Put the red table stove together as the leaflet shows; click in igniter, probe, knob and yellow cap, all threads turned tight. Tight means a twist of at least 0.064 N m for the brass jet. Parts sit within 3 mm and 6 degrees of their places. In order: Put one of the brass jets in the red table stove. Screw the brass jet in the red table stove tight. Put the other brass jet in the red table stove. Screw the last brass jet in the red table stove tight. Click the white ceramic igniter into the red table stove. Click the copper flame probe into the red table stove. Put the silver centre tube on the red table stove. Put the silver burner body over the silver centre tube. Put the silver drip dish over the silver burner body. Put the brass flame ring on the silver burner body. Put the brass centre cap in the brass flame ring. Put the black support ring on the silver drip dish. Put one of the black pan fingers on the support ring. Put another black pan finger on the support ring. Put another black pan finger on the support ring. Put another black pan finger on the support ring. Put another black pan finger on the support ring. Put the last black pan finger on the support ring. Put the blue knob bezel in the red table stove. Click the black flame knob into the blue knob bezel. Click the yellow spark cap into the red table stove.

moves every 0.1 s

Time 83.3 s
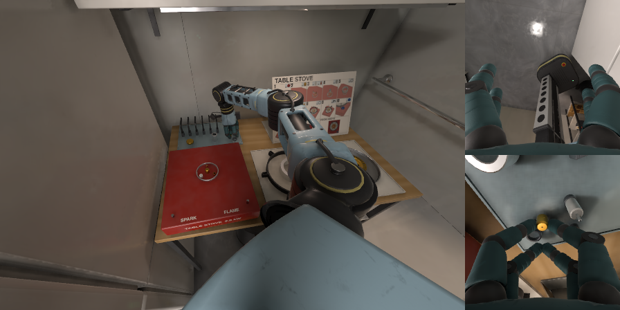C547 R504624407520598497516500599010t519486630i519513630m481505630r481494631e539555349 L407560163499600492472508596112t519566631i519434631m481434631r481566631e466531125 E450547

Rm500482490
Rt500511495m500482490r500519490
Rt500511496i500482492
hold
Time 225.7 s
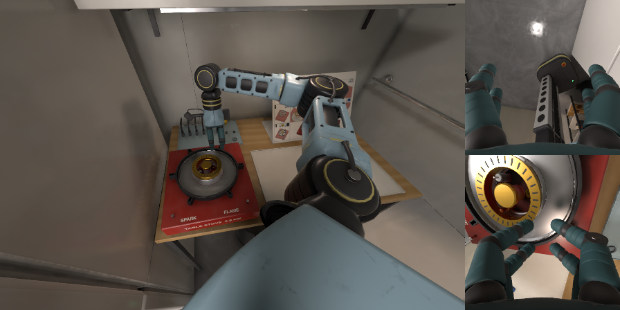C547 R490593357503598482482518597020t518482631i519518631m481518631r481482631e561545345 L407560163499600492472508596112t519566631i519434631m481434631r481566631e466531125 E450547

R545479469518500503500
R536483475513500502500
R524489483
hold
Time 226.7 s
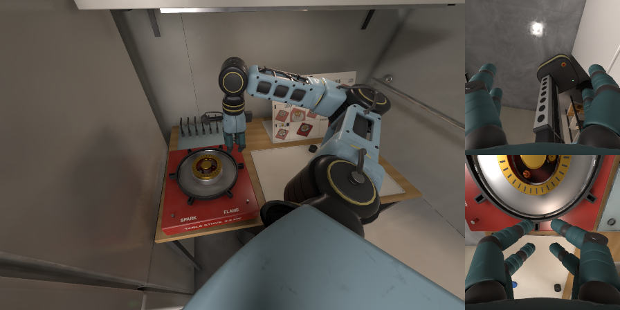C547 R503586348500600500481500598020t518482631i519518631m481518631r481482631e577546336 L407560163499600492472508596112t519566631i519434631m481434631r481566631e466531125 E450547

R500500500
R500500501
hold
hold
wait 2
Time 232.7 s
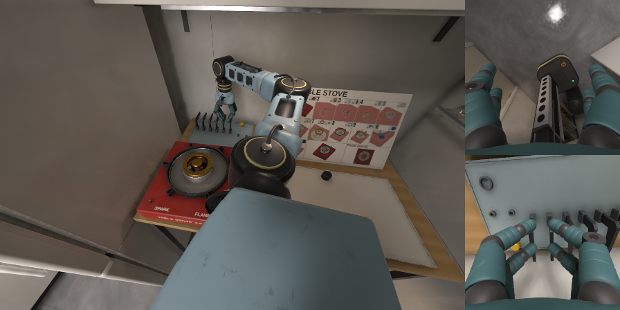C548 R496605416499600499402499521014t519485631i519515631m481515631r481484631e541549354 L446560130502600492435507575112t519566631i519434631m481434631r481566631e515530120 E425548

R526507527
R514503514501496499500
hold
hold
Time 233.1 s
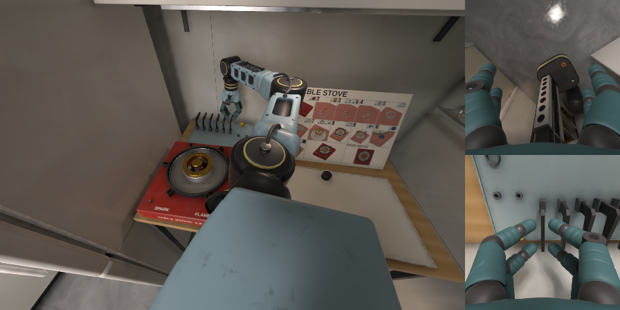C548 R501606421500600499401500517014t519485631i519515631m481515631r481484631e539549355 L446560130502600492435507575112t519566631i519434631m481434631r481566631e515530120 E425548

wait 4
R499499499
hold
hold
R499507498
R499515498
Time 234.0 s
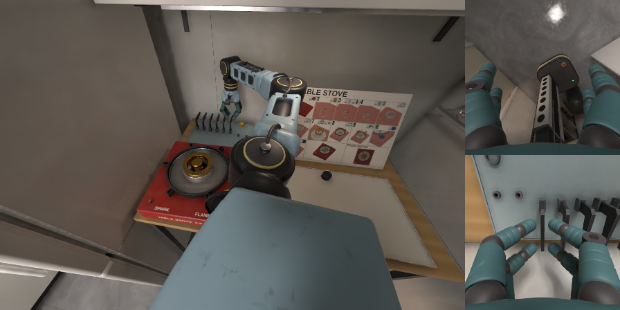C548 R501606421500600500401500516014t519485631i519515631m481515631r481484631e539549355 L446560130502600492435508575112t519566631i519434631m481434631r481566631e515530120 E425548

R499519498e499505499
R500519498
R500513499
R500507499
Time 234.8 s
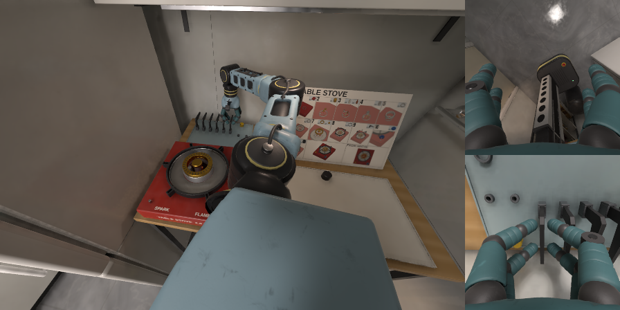C548 R501613420500600500401500516009t519487631i519513631m481513631r481487631e539550355 L446560130502600492435507575112t519566631i519434631m481434631r481566631e515530120 E425548

Rt500504500i500495500m500496500r500505500
Rt500504500m500496500r500505500
Rt500504500i500495500m500496500r500505500
Rt500501500i500498500m500499500r500501500
Rt500506497i500490495m500491495r500510495
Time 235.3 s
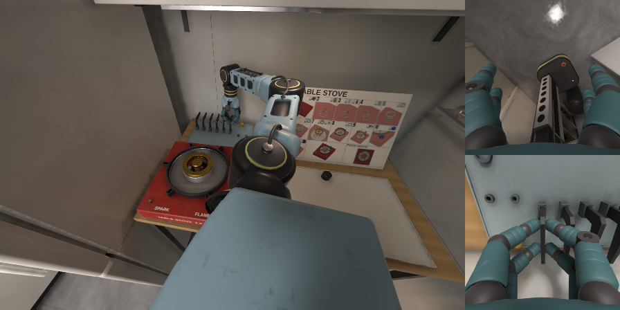C548 R501613420500600500401500516003t519491631i519510632m481510631r481491632e539550355 L446560130502600492435507575112t519566631i519434631m481434631r481566631e515530120 E425548

Rt500512494i500481490m500482491r500518490
Rt500515492i500476486m500477487r500523487
hold
Rr500521488
Ri500478487m500479488
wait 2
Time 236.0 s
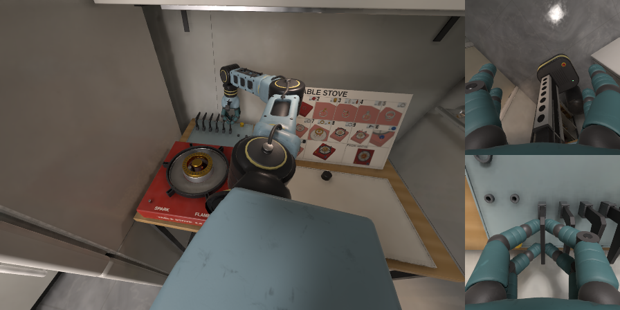C548 R501613420500600500401500516000t519492630i519508631m481509630r481492630e539550355 L446560130502600492435508575112t519566631i519434631m481434631r481566631e515530120 E425548

R500483499
R497469496500501500500
R486459483500503499500
R473459466499505498500
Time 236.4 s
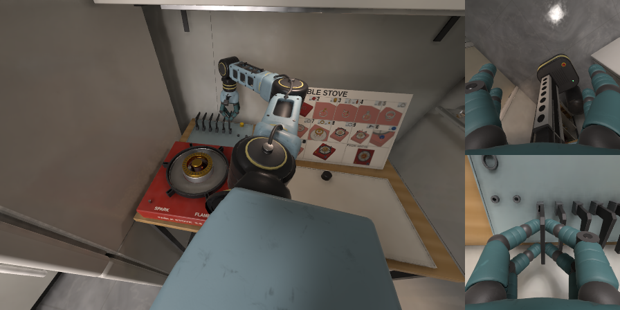C548 R499605418500600500402500518000t519492630i519508631m481509630r481492630e540549354 L446560130502600492435508575112t519566631i519434631m481434631r481566631e515530120 E425548

R461465451498507496500
R452471440497509495500
R449476435496510495500
R448479432496511495500
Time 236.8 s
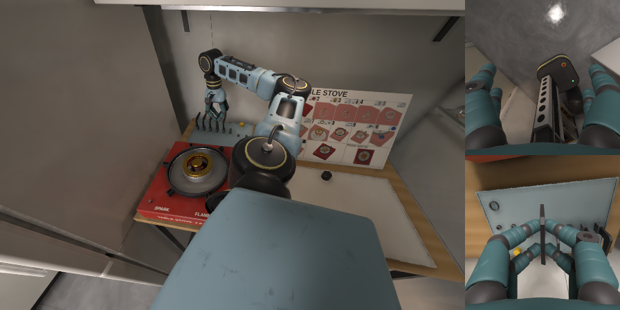C548 R487596404504600498403505526000t519492630i519508631m481509630r481492630e541549354 L446560130502600492435508575112t519566631i519434631m481434631r481566631e515530120 E425548

R450481430495512495500
R452481428495512495500
R456481426494513494500
R460481424494513494500
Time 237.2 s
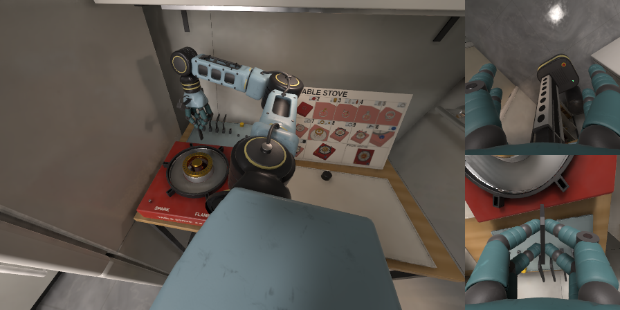C548 R472591382509599493408511537000t519492630i519508631m481509630r481492630e536547356 L446560130502600492435508575112t519566631i519434631m481434631r481566631e515530120 E425548

R465481422494513495500
R469481420494512495500
R474481418494512495500
R477482417494512495500
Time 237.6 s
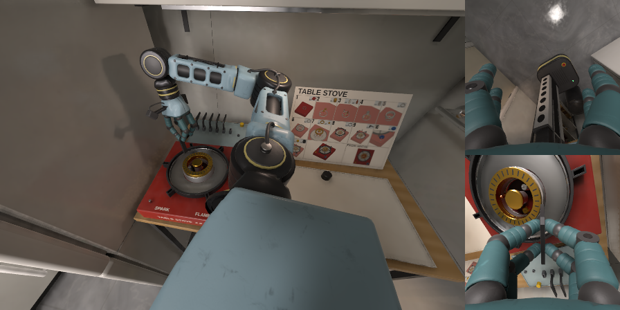C548 R460584355513598485415519550000t519492630i519508631m481509630r481492630e528546358 L446560130502600492435508575112t519566631i519434631m481434631r481566631e515530120 E425548

R480482417494511496500
R482485418494510496500
R485500425494509497500e473494503 Le499500500
R488518436495508497500
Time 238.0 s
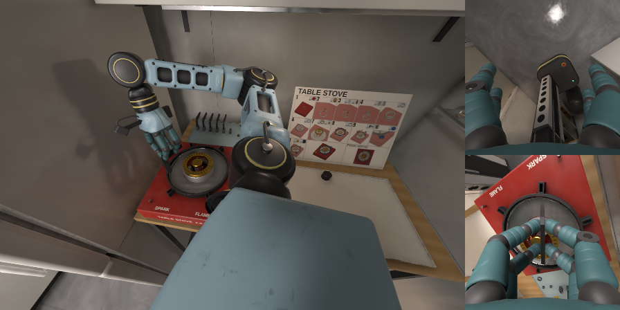C548 R454581331515597479422524557000t519492630i519508631m481509630r481492630e519545360 L446560130503600492435508575112t519566631i519434631m481434631r481566631e515530120 E425548

R492532456
R496537475
R499529489
hold
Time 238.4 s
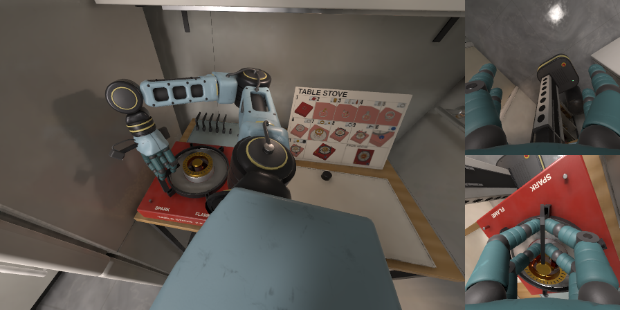C548 R453591323516596477424527559000t519492630i519508631m481509630r481492630e516546360 L446560130503600492435508575112t519566631i519434631m481434631r481566631e515531120 E425548

hold
hold
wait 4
R501500500
R502500500
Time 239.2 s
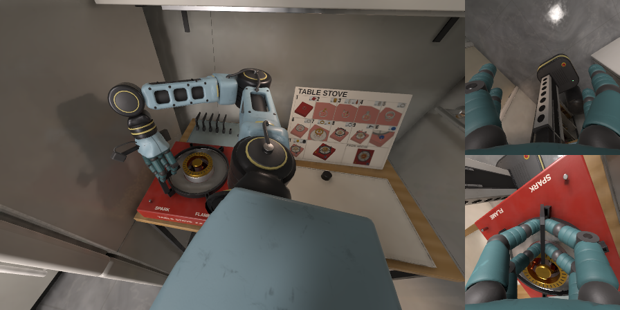C548 R453592323515596476424527559000t519492630i519508631m481509630r481492630e516546360 L446560130503600492435508575112t519566631i519434631m481434631r481566631e515531120 E425548

hold
hold
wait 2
R501500502
R501501504
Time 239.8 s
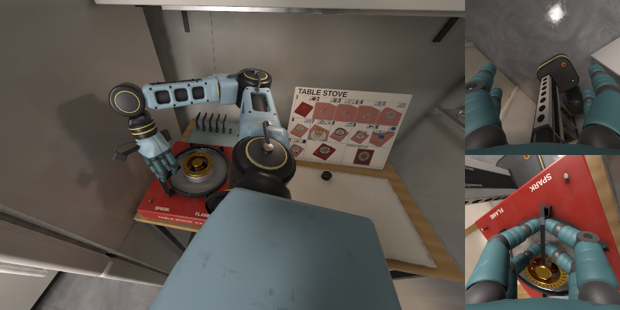C548 R453592323515596476424527559000t519492630i519508631m481509630r481492630e517546360 L446560130503600492435508575112t519566631i519434631m481434631r481566631e515531120 E425548

R502502505
R501503505
R501503505
R500503505
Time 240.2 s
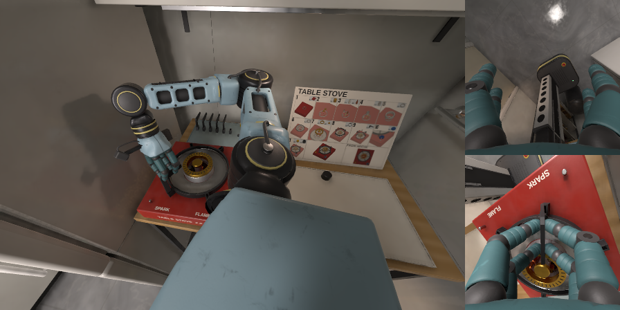C548 R453593324515596476424527559000t519492630i519508631m481509630r481492630e517546360 L446560130502600492435508575112t519566631i519434631m481434631r481566631e515531120 E425548

R500502504
R501502504500500501500
R503502501503501503500
R505501498507501506500
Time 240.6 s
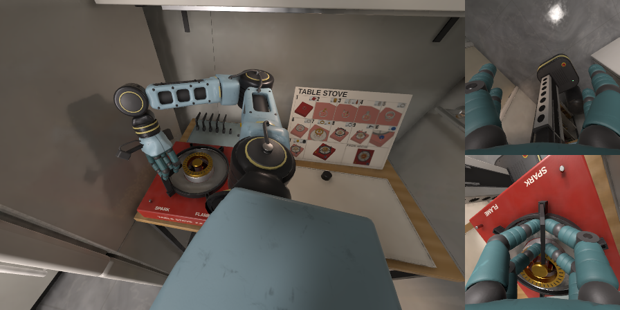C548 R453594326515596477424526560000t519492630i519508631m481509630r481492630e518546360 L446560130503600492435508575112t519566631i519434631m481434631r481566631e515531120 E425548

R506500494512501508500
R506499490516500509500
R506500488518500509500
R506500488518500509500
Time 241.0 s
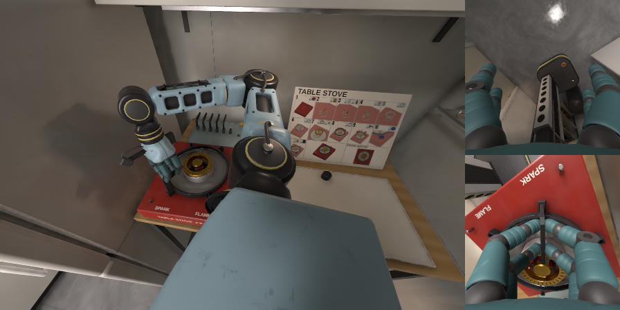C548 R455594324506599491423510563000t519492630i519508630m481509630r481492630e520546360 L446560130503600492435508575112t519566631i519434631m481434631r481566631e515531120 E425548

R504500491514500507500
hold
hold
hold
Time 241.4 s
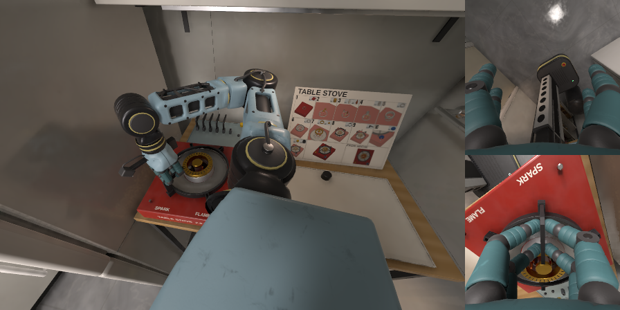C548 R455594322500600503423498563000t519492630i519508631m481509630r481492630e520546360 L446560130503600492435508575112t519566631i519434631m481434631r481566631e515531120 E425548

hold
hold
R501505500
R501509500
R501509501
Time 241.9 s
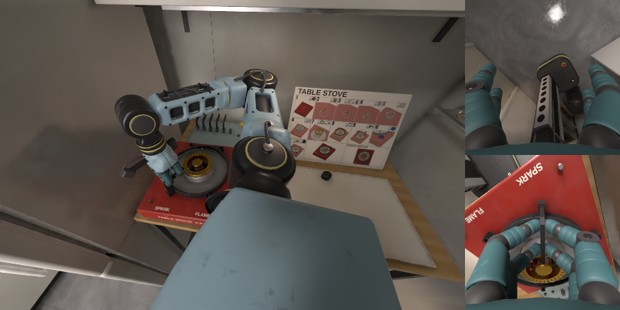C548 R455596322500600503422498563000t519492630i519508631m481509630r481492630e520546360 L446560130502600492435507575112t519566631i519434631m481434631r481566631e515531120 E425548

hold
R500502502
R500501503
R500500502
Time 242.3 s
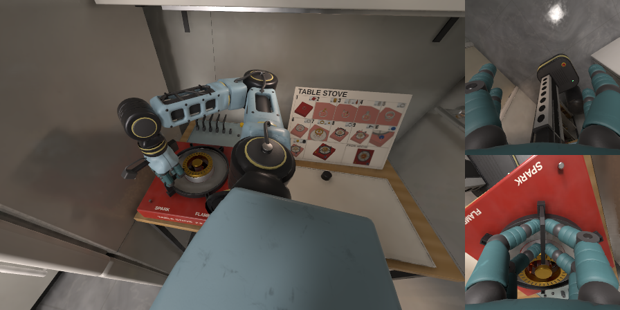C548 R455597322500600503422498563000t519492630i519508630m481509630r481492630e520547360 L446560130502600492435507575112t519566631i519434631m481434631r481566631e515531120 E425548

hold
hold
R500501500
hold
hold
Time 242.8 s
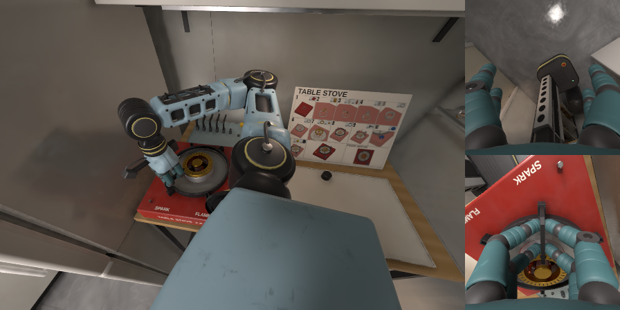C548 R455597322500600503422498563000t519492630i519508631m481509630r481492630e520547360 L446560130502600492435507575112t519566631i519434631m481434631r481566631e515531120 E425548

hold
R501500500t500510496i500482491m500484492r500516492
Rt500503499i500494498m500494498r500506498
Rt500499500i500501500m500501500r500499500
Rt500497500i500503500m500503500r500497500
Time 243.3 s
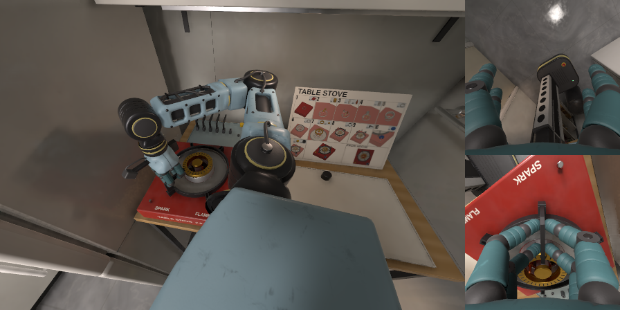C548 R455597322500600503422498563003t519491631i519510631m481510631r481491631e520547360 L446560130502600492435507575112t519566631i519434631m481434631r481566631e515531120 E425548

Rt500496500i500505500m500505500r500495500
hold
Rm500502500
Rt500498500i500502500m500501500r500498500
Rt500498500m500501500r500498500
Ri500501500
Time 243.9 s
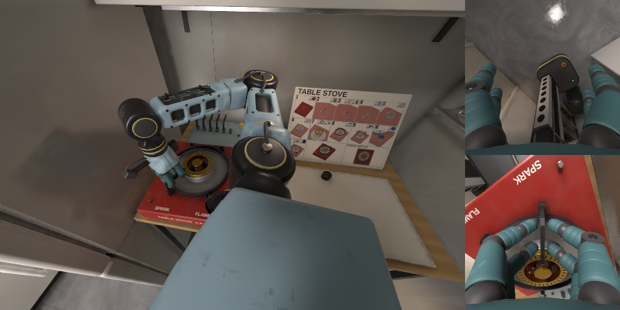C548 R455597322500600503422498563011t519487631i519514631m481514631r481486631e520547360 L446560130502600492435507575112t519566631i519434631m481434631r481566631e515531120 E425548

Ri500501500m500501500
Rt500499500r500499500
Rm500501500
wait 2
R498486505
R497475513500499500500
R495476533500496500500
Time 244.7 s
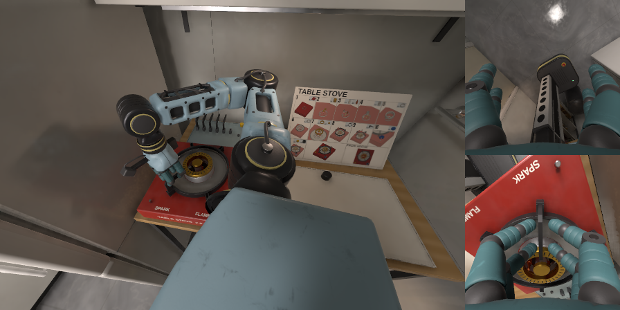C548 R455594324500600503422498563014t519485631i519515631m481515631r481485631e521546360 L446560130502600492435507575112t519566631i519434631m481434631r481566631e515531120 E425548

R496487553499494500500
R496500570499492500500
R496508580500491500500
R498511585500489500500
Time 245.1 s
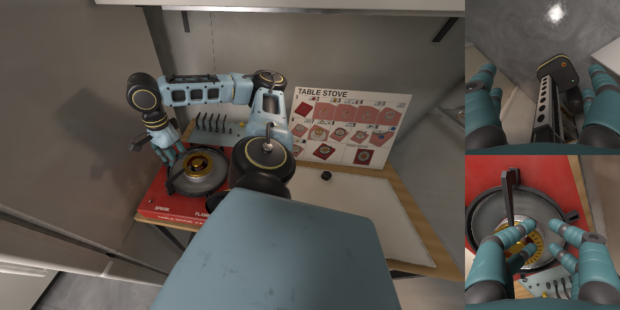C548 R453591338500600502419499558014t519485631i519515631m481516631r481485631e527547359 L446560130502600492435507575112t519566631i519434631m481434631r481566631e515531120 E425548

R502513586501488500500
R509513586501487500500
R517514585501487500500
R526514583501487500500e512504497
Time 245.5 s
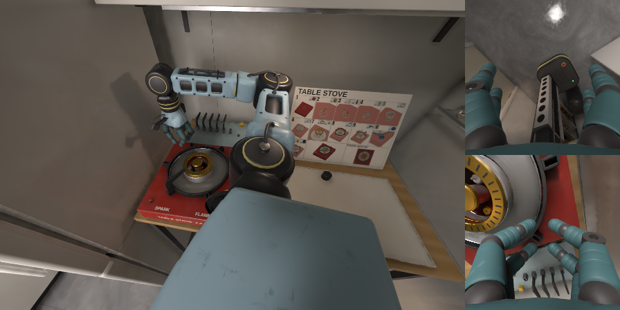C548 R455596368500600501411500546014t519485631i519515631m481516631r481485631e530547358 L446560130502600492435507575112t519566631i519434631m481434631r481566631e515531120 E425548

R534514581501487500500e512505497 Le499503499
R541514577501487500500 Le500499500
R547514574500487500500
R552514570500488500500e509501496
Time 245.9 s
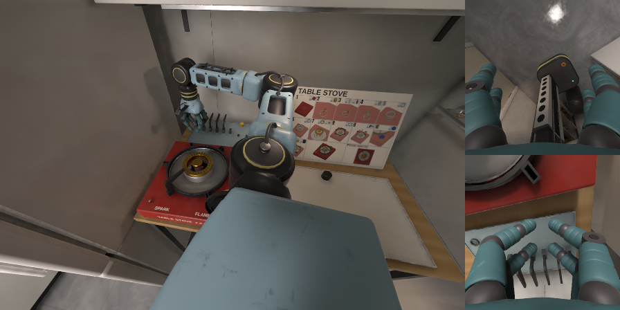C548 R465600392500600500406500533014t519485631i519515631m481516631r481485631e533548357 L446560130502600492435507575112t519566631i519434631m481434631r481566631e515531120 E425548

R555513568501488500500e506502497
R556513563501489499500e502503498
R555511558501490499500e498501500
R548510548501493499500e494500502
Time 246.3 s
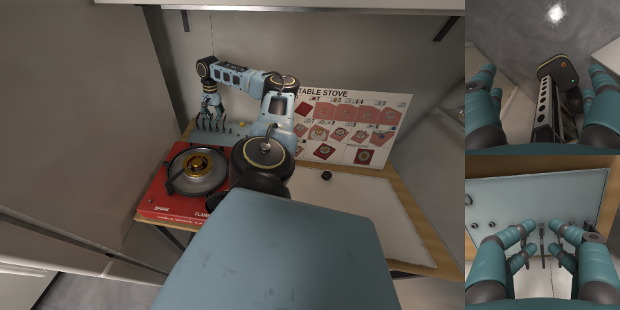C548 R482604412499600499402500522014t519485631i519515631m481516631r481485631e534548356 L446560130502600492435507575112t519566631i519434631m481434631r481566631e515531120 E425548

R539507538501495499500e492500502
R526505524
hold
R506501505
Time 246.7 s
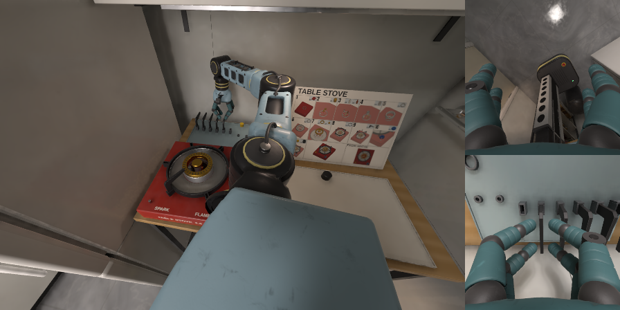C548 R492606421500600499402500518014t519485631i519515631m481516631r481485631e532548357 L446560130502600492435507575112t519566631i519434631m481434631r481566631e515531120 E425548

R502500501501499500500
R500499500
hold
hold
hold
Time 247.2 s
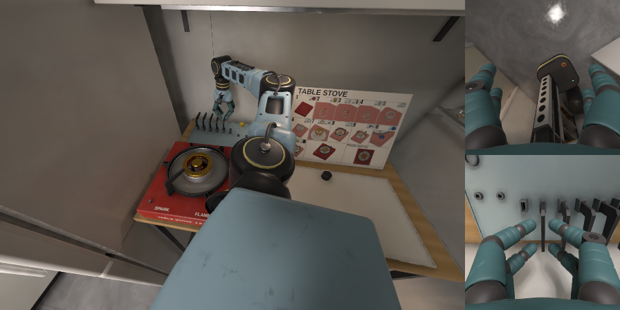C548 R492606422500600500401500517014t519485631i519515631m481516631r481485631e532548357 L446560130502600492435508575112t519566631i519434631m481434631r481566631e515531120 E425548

hold
hold
R499499499
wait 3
R500507499
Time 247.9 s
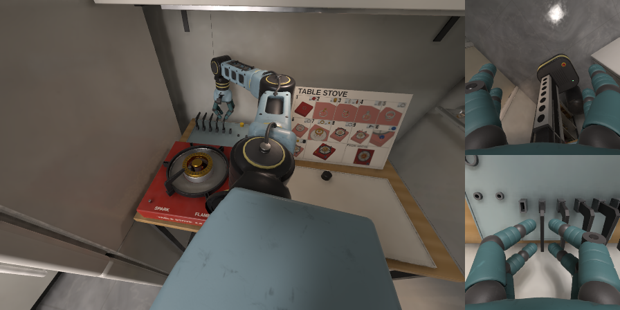C548 R492606422500600500401500517014t519485631i519515631m481516631r481485631e532548357 L446560130502600492435508575112t519566631i519434631m481434631r481566631e515531120 E425548

R501515499
R501519499
R501519499
R501513499
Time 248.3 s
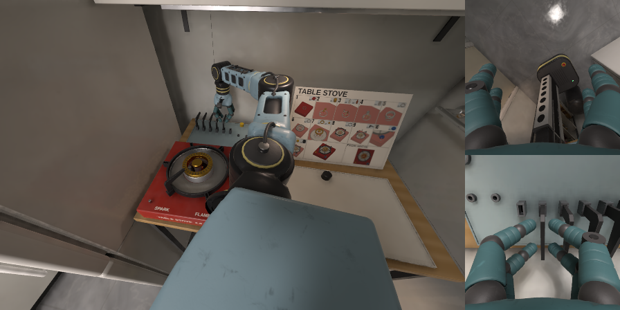C548 R492612422500600500401500517014t519485631i519515631m481516631r481485631e532549357 L446560130502600492435508575112t519566631i519434631m481434631r481566631e515531120 E425548

hold
hold
R500500499t500504500i500495500m500496500r500505500
hold
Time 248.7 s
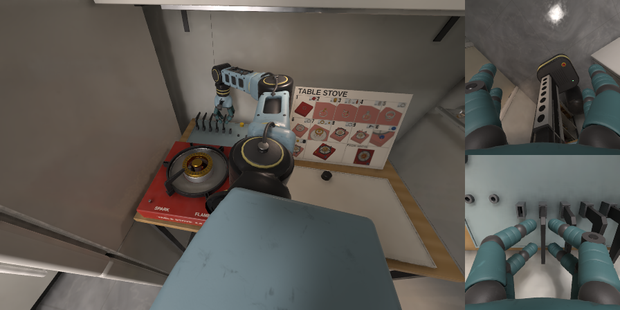C548 R492613422500600500401500517011t519486631i519514631m481514631r481486631e532549357 L446560130502600492435508575112t519566631i519434631m481434631r481566631e515531120 E425548

Rt500504500i500495500m500496500
Rt500504500i500495500m500496500r500505500
Rt500504500i500495500m500496500r500505500
Rt500504500i500495500m500496500r500505500
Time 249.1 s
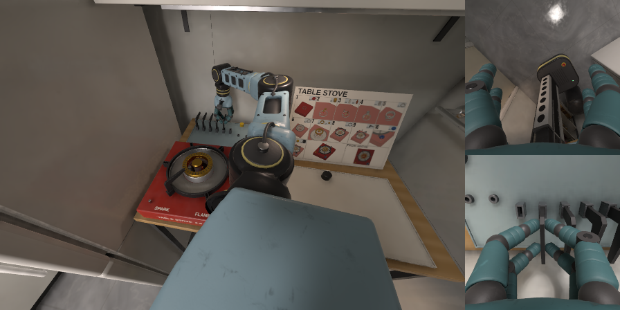C548 R492613422500600500401500517003t519490631i519510632m481511631r481491632e532549357 L446560130502600492435508575112t519566631i519434631m481434631r481566631e515531120 E425548

Rt500502499i500496498m500497499r500504498
Rt500507496i500486493m500488494r500512494
Rt500513493i500478487m500479489r500520488
Rt500515492i500476486m500477487r500523487
Rt500514493m500478488
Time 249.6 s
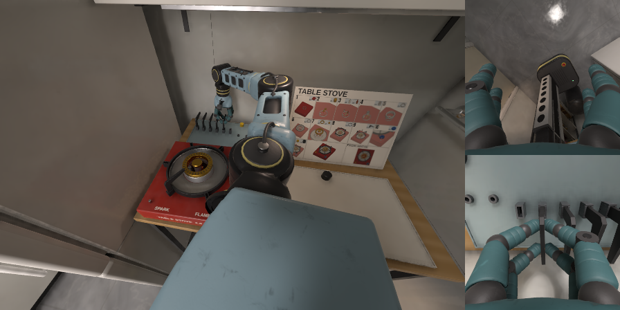C548 R492613422500600500401500517000t519492630i519508631m481509630r481492631e532549357 L446560130502600492435508575112t519566631i519434631m481434631r481566631e515531120 E425548

hold
Rm500479488
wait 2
R500483499500498500500
R498468496501494500500
R491460486502480502500
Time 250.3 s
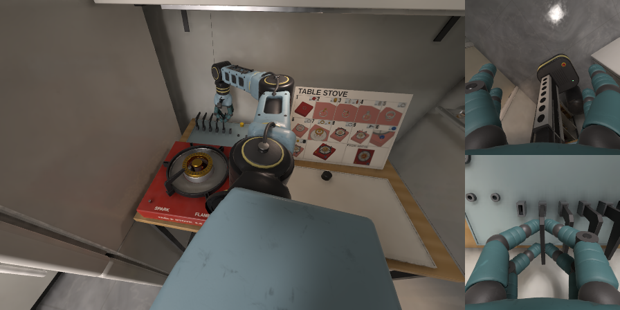C548 R492609422500600500401500515000t519492630i519508631m481509630r481492631e533548357 L446560130502600492435508575112t519566631i519434631m481434631r481566631e515531120 E425548

R483462473503465504500
R478470463503453505500e524503491
R476478459502447506500e522505491 Le499502499
R477484457501445507500
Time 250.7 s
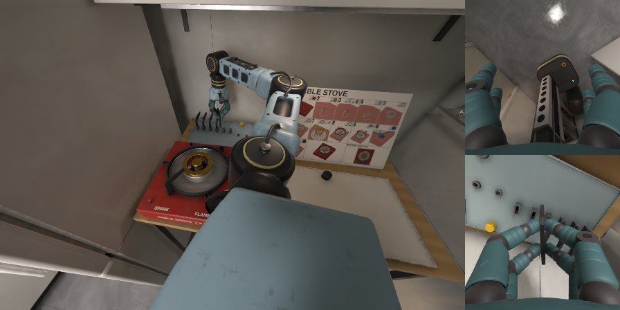C548 R486599413495600502404496474000t519492630i519508631m481509630r481492631e539548355 L446560130502600492435508575112t519566631i519434631m481434631r481566631e515531120 E425548

R478487458500444507500
R481490458499443507500
R485490458498443507500
R489490458496443507500
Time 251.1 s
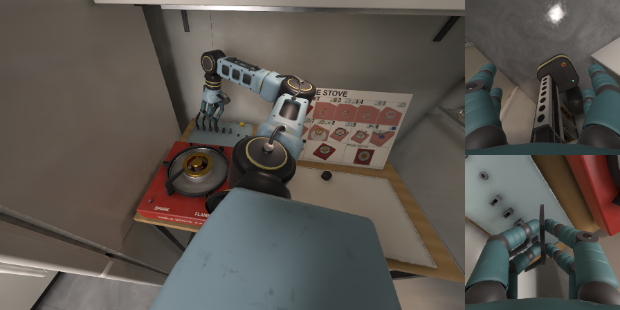C548 R480596400488599497436490424000t519492630i519508631m481509630r481492631e544549352 L446560130502600492435508575112t519566631i519434631m481434631r481566631e515531120 E425548

R492490458495443506500e506504496
R496490458495443506500e505505497
R500490457494443505500
R504490457493443504500
